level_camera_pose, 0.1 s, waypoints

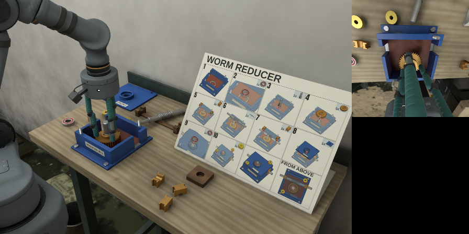R -212 574 817, -1 100 0, 100 1 9, 52. Camera 629, 0 54 84, 100 1 0
R447644454499600500600501509052

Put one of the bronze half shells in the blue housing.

R447637454499600500600501508052
